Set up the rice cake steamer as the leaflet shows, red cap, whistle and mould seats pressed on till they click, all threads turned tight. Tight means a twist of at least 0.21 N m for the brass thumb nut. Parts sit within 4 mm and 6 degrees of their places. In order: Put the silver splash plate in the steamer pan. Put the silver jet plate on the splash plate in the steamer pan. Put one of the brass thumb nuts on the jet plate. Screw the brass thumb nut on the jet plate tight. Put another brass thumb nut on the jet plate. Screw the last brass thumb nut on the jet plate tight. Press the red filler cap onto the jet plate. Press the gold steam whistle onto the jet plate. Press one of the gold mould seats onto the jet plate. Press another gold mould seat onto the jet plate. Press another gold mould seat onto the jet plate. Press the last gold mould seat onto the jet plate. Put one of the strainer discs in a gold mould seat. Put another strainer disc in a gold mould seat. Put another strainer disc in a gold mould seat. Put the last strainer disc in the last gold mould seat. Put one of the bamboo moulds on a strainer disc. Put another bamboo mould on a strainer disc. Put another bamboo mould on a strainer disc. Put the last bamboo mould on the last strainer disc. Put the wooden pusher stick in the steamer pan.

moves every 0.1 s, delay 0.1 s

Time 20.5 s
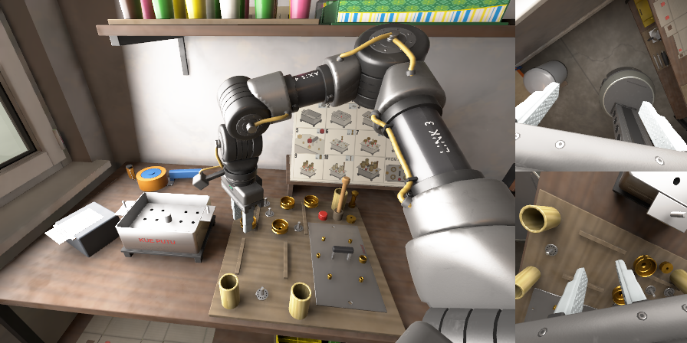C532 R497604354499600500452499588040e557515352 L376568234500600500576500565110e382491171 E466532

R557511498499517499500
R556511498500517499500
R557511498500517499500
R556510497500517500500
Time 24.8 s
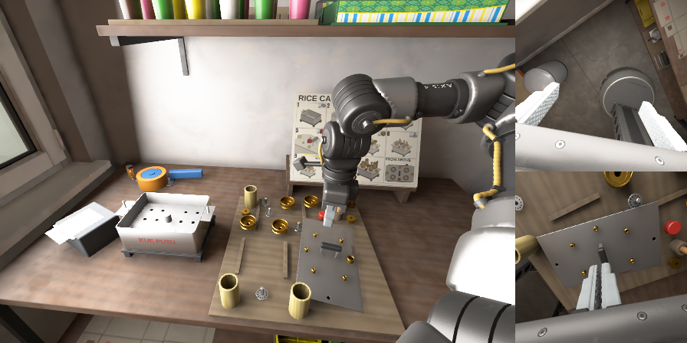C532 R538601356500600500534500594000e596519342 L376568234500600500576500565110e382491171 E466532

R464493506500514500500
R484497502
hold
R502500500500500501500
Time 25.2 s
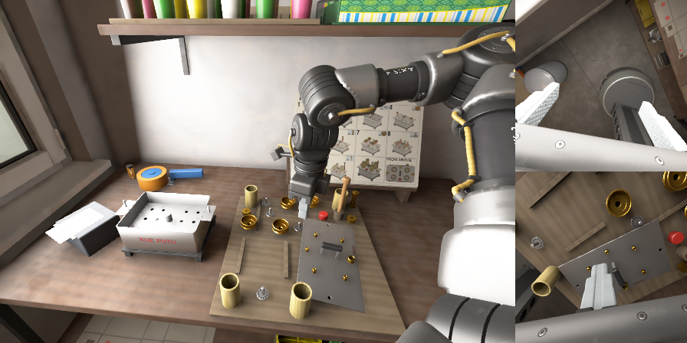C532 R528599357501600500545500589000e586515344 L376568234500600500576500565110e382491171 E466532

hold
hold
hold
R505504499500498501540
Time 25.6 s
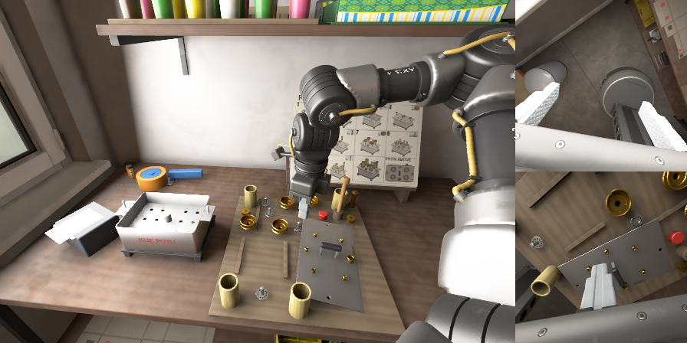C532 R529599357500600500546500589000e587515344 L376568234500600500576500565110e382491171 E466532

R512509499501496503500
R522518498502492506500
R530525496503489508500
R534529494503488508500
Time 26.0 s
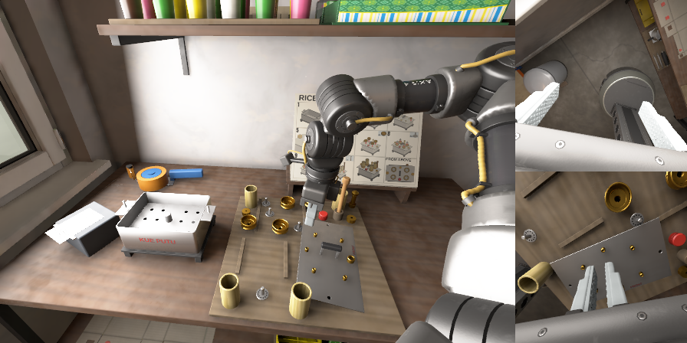C532 R536606356493600502536501593027e600524342 L376568234500600500576500565110e382491171 E466532

R532528493503488508500
R524522494503491506500
R515515496502494504500
R506507498
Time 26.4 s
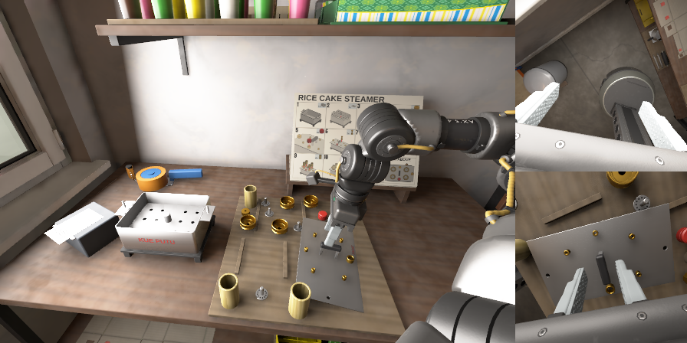C532 R546615354483599504523500597040e615541335 L376568234500600500576500565110e381491171 E466532

hold
R500500500
hold
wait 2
R500500500
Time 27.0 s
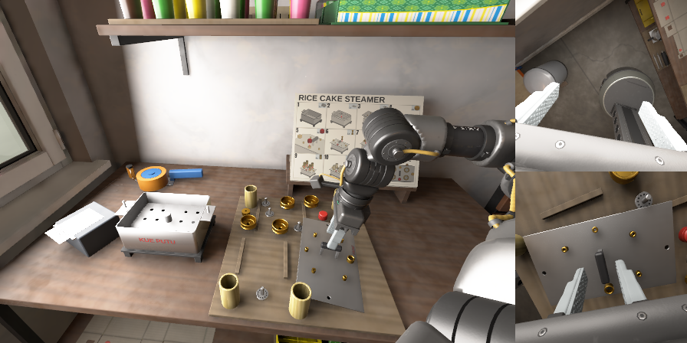C532 R547616354483598504523500597040e616542335 L376568234500600500576500565110e382491171 E466532

hold
R500500501
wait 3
R501505499
R501511499
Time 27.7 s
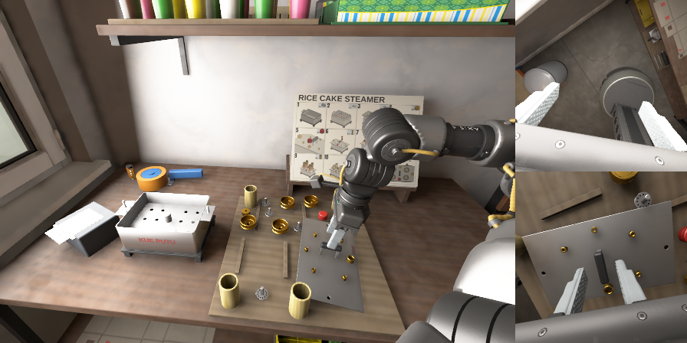C532 R547616354483598504523500597040e616542335 L376568234500600500576500565110e382491171 E466532

R501517499e500512502
R500520500e500514503
R501519499e499513502
R500514500
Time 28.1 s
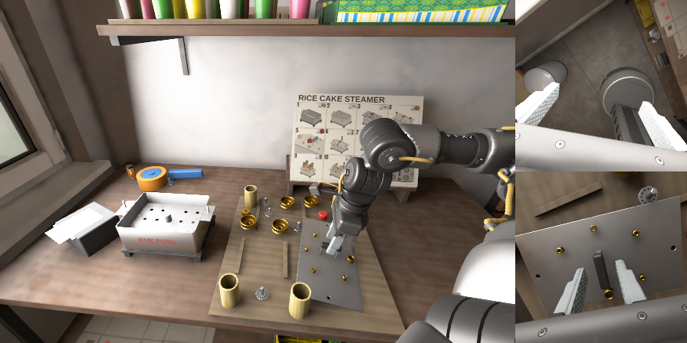C532 R547622354483599504523500597040e616546336 L376568234500600500576500565110e382491171 E466532

R500508500
hold
hold
R500499499500500500460
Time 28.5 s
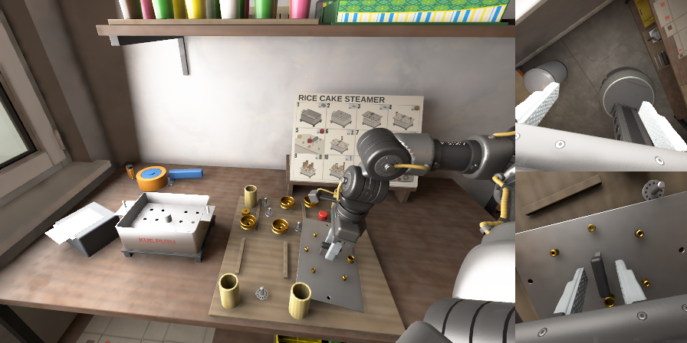C532 R547626354483598504523500597040e616548336 L376568234500600500576500565110e382491171 E466532

hold
R500500500
hold
hold
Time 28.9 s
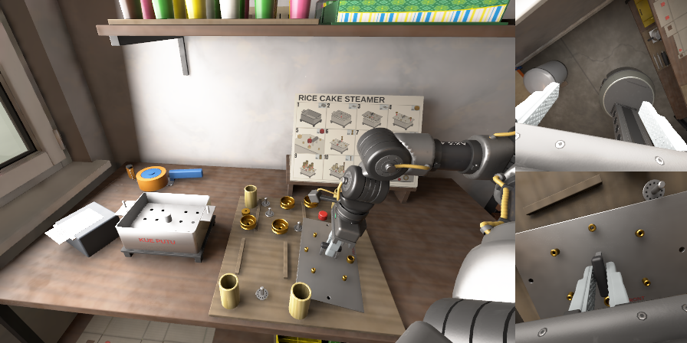C532 R547626354483598504523500597014e616548336 L376568234500600500576500565110e382491171 E466532

hold
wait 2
R500492500
R500482500
R499465500
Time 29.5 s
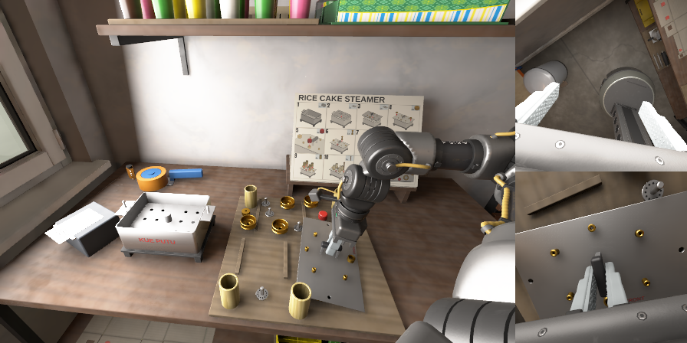C532 R547624354483598504523500597014e617548336 L376568234500600500576500565110e382491171 E466532

R498453500500501500500
R493453501500503500500
R484462503500506500500e486471506
R469473506500511499500e472462514
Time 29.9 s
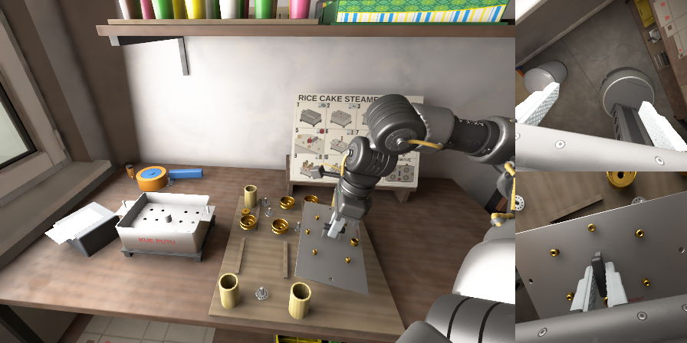C532 R546607354483598504526500597014e616543336 L376568234500600500576500565110e382491171 E466532

R456480509500516499500e458459520
R449484509500518499500e450463522
R447484509500519500500e447465519
R447485509500520500500e445468516
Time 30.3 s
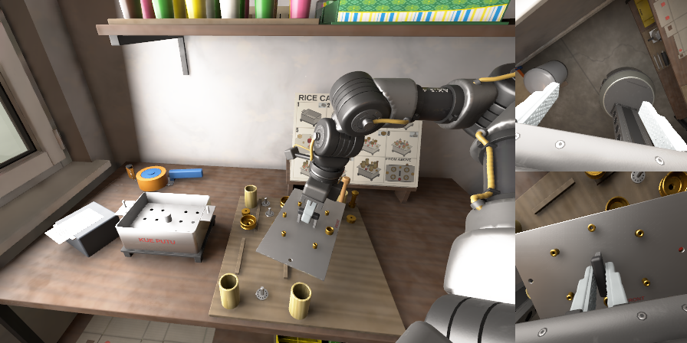C532 R525599358487599508550500587014e595524345 L376568234500600500576500565110e382491171 E466532

R447485509500520500500e443471512
R447485509500519500500
R446485509500519500500
R446486509500520500500
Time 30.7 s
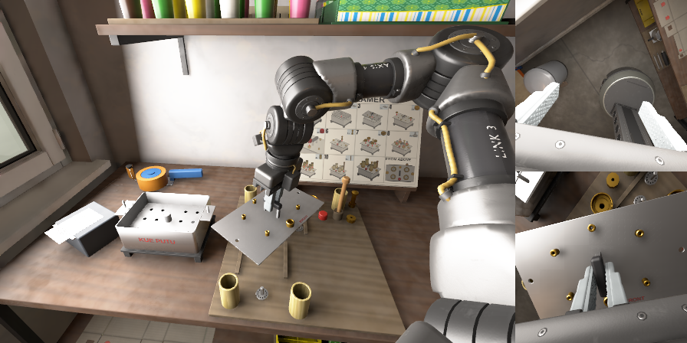C532 R506594361489599510570500571014e577515348 L376568234500600500576500565110e382491171 E466532

R448489509500520500500
R448492509500519500500e441486496
R448495509500519500500e440486491
R448495509500519500500e440492490
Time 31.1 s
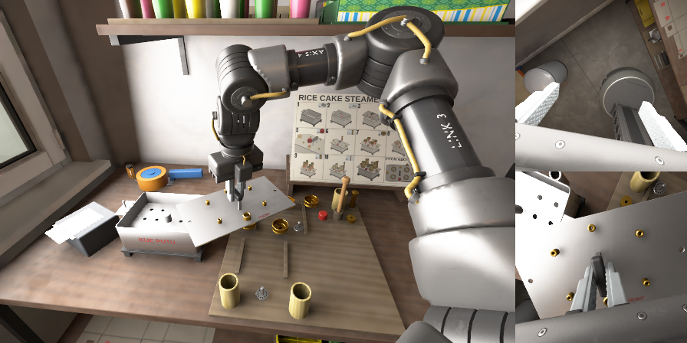C532 R484591365493599512587500549014e552510349 L376568234500600500576500565110e382491171 E466532

R448495509500520500500e441500490
R448495509500520500500e439504487
R448496509500520500500e438508484
R447496509500519500500e435510478
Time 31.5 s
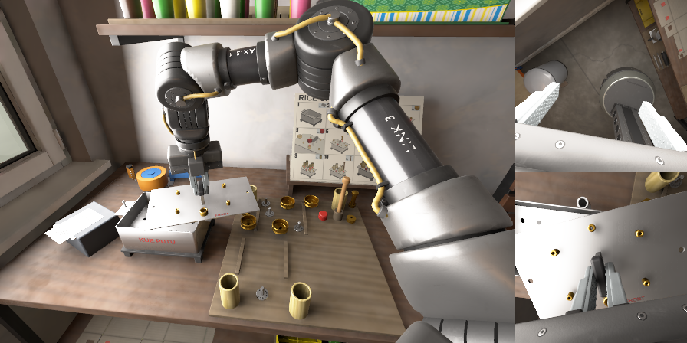C532 R460589369498599512598500518013e520510342 L376568234500600500576500565110e382491171 E466532

R450497509500519500500e435511471
R455499508500517500500e440515468
R463502507501513501500
R477508504501508501500
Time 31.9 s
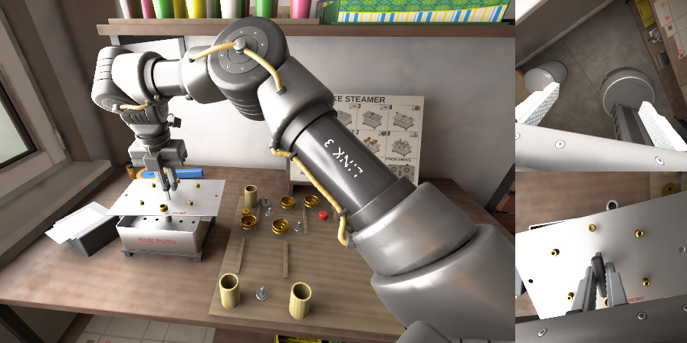C532 R443589372501599512600500496013e500514333 L376568234500600500576500565110e382491171 E466532

R490513503500504500500
R498510502500502500500
hold
hold
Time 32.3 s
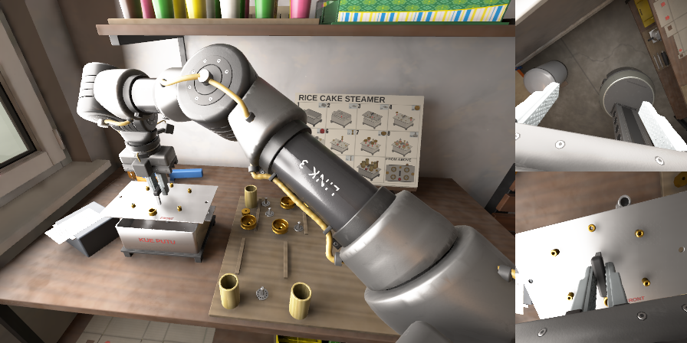C532 R438593373501599512600500490014e491521329 L376568234500600500576500565110e382491171 E466532

hold
hold
R501500499
R502502499499500499500
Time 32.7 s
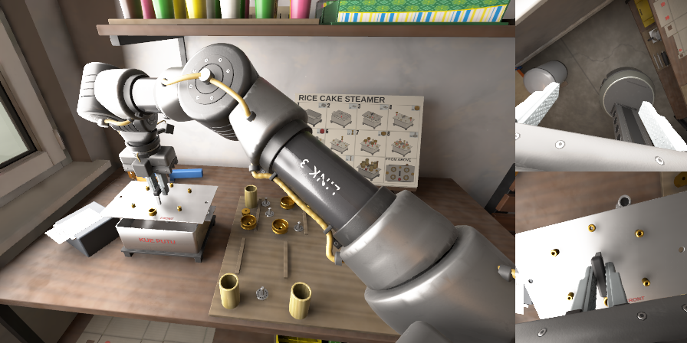C532 R439593373501599512600500490014e491521330 L376568234500600500576500565110e382491171 E466532

R501504499
R500506500
R500506500
R501505500
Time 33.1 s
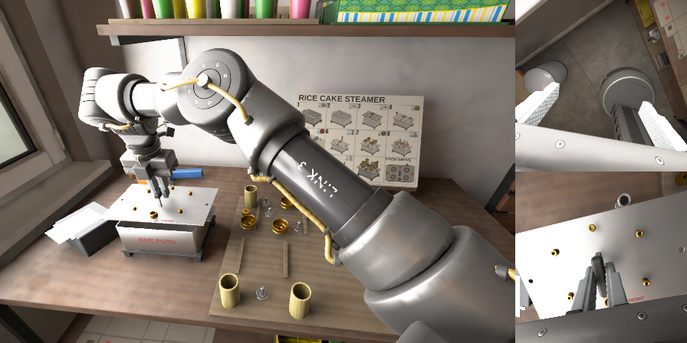C532 R439596373502599511600499490014e491522330 L376568234500600500576500565110e382491171 E466532

R501503499
hold
hold
hold
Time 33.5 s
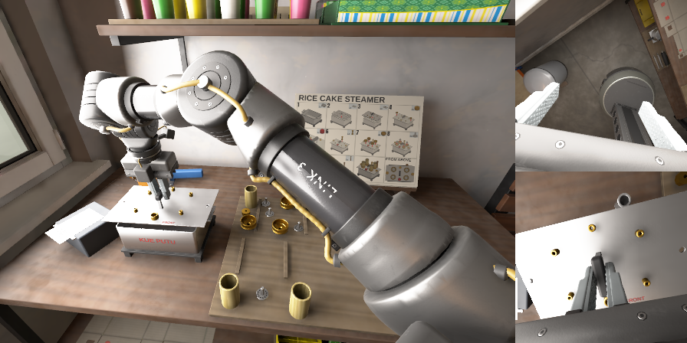C532 R439597373503599512599498490014e490523330 L376568234500600500576500565110e382491171 E466532

R500500501
hold
R499500501
hold
R498500499
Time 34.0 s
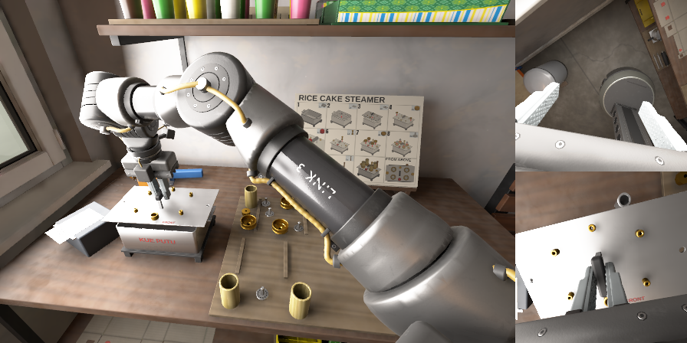C532 R439597373503599511599498490014e490523330 L376568234500600500576500565110e382491171 E466532

hold
R500499498
R501499498
hold
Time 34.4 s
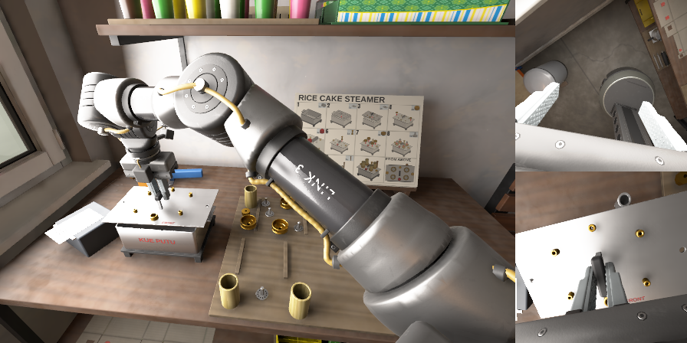C532 R439597373503599512599498490014e490523330 L376568234500600500576500565110e382491171 E466532

R502499500
hold
R502499501
R501499502
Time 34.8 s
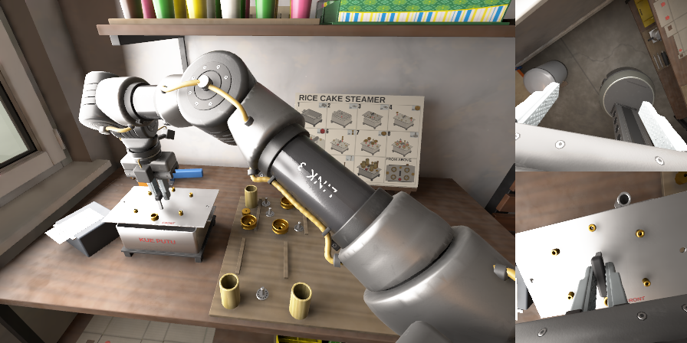C532 R439597373503599512599498490014e491523330 L376568234500600500576500565110e382491171 E466532

R500499502
R500499501
R500499499
hold
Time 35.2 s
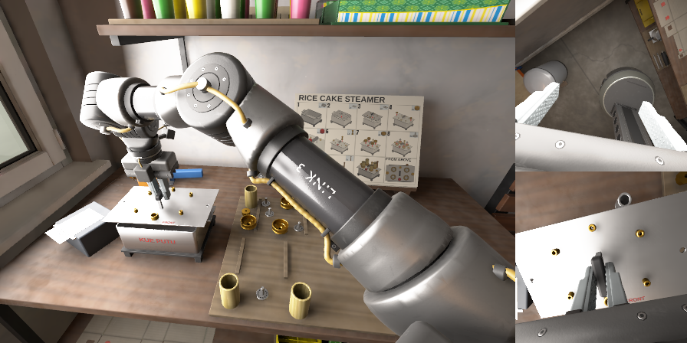C532 R439597373503599511600499490014e490523330 L376568234500600500576500565110e382491171 E466532

hold
hold
R501500501
R500500503
R499500502
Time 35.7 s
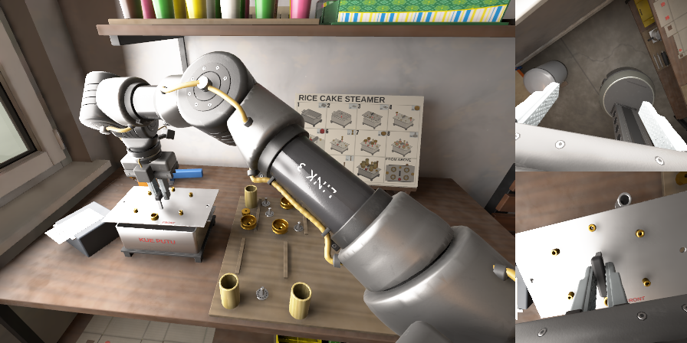C532 R439597373503599511600498490014e490523330 L376568234500600500576500565110e382491171 E466532

R498500501
R498499498
R499498496500500501500
R501497495
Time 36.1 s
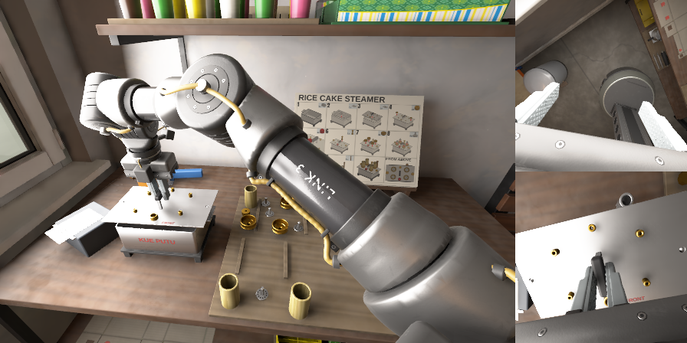C532 R438597373502599512600499491014e490523330 L376568234500600500576500565110e382491171 E466532

R502497496
R503498496
R504498497
R503498499
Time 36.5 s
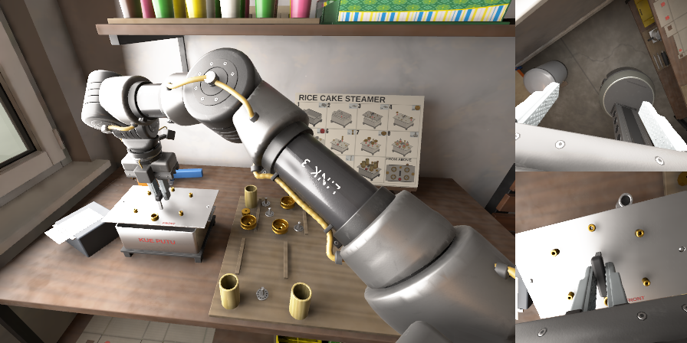C532 R439597373501599512600500491014e492522331 L376568234500600500576500565110e382491171 E466532

R502498501
R501498501
R499498502
R499498500
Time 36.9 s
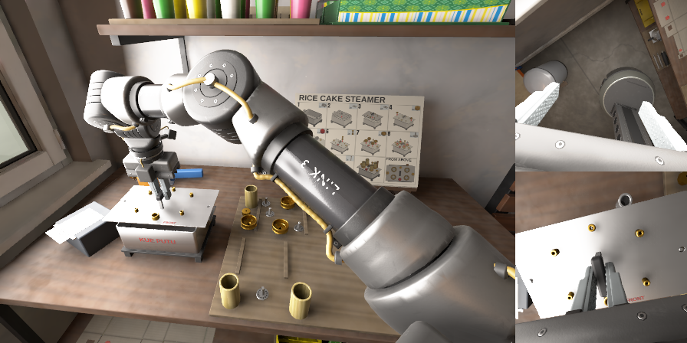C532 R439597374501599511600500490014e491523331 L376568234500600500576500565110e382491171 E466532

R499499497
hold
hold
hold
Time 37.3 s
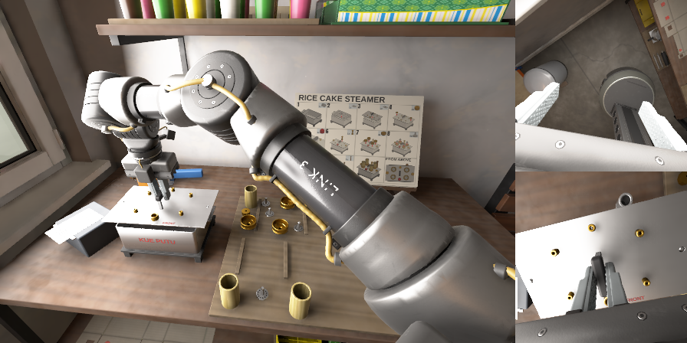C532 R439597373501599512600500491014e491523331 L376568234500600500576500565110e382491171 E466532

R501503499
R501508499
R500510499
R500508499
R500504499
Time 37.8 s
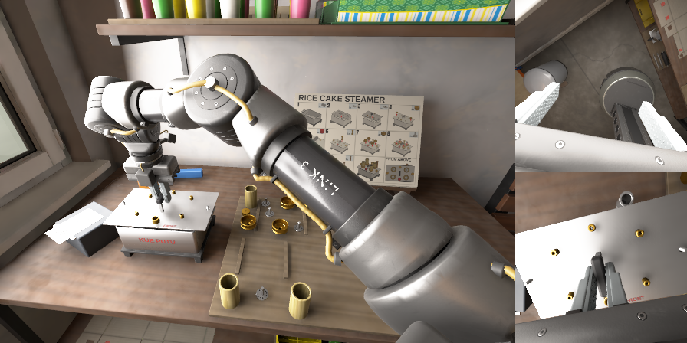C532 R439601373502599512600500491014e492525332 L376568234500600500576500565110e382491171 E466532

hold
hold
R501500499500500500512
hold
hold
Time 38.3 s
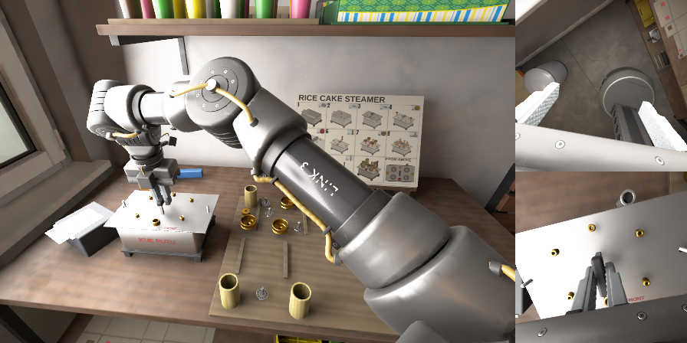C532 R439602373501599512600500491014e492525333 L376568234500600500576500565110e382491171 E466532

R500499499
R500498500
R500493500
R501485500
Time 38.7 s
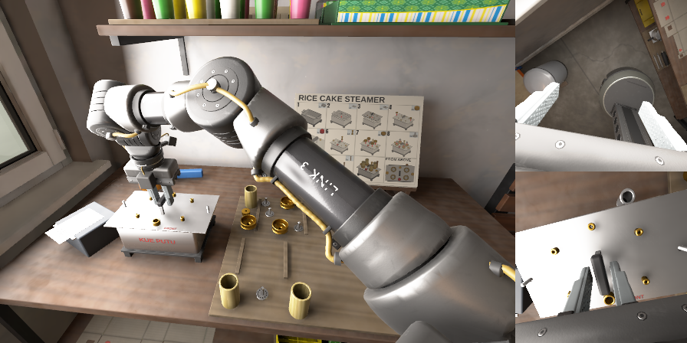C532 R439601373501599511600500491026e492525333 L376568234500600500576500565110e382491171 E466532

R502474501
R506468502500498500509
R516474507499495499500
R527485512498492499500
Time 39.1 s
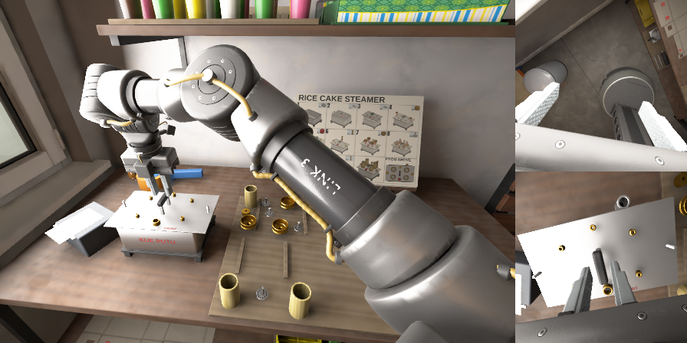C532 R440591374501599512600500493026e493518330 L376568234500600500576500565110e382491171 E466532

R539496518497489499500
R546503520496486499500
R549509521497486499500
R548514520497486499500
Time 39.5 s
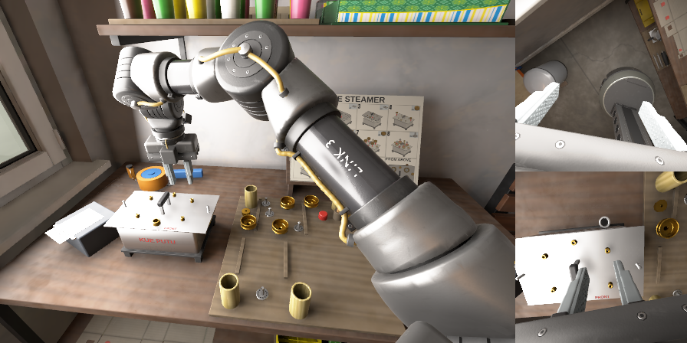C532 R456589381501600507600498509035e509514339 L376568234500600500576500565110e382491171 E466532

R547516520497486500500
R546516521497486500500
R547518521497486500500e536509519
R545521519497486500500e534515519
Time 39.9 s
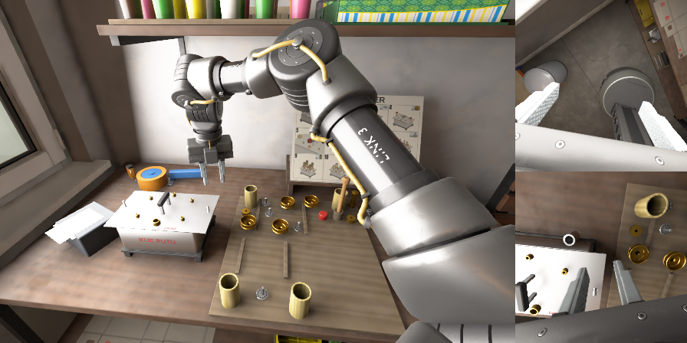C532 R473595388500600504596499526035e522515346 L376568234500600500576500565110e382491171 E466532

R538527516497488500500e529521518
R530533513498491500500
R519530508499495500500
R509522504e508516508
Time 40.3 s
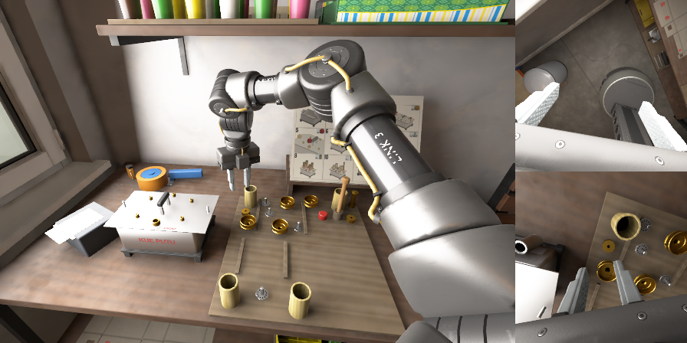C532 R489606395500600500591500542035e534522353 L376568234500600500576500565110e382491171 E466532

R502510501500499500500e502512505
hold
hold
hold
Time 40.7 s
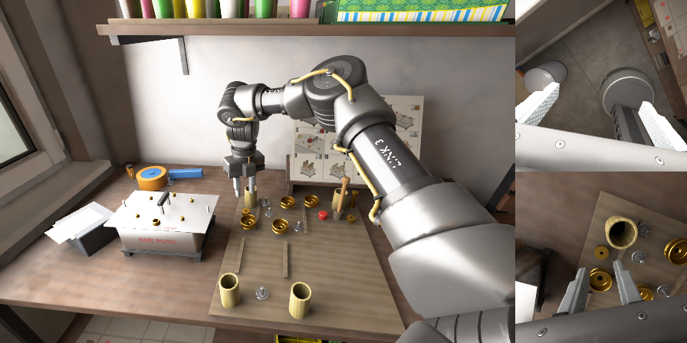C532 R491612396500600500589500545035e536527355 L376568234500600500576500565110e382491171 E466532

R500506500
R500514500
R501526500
R501534499
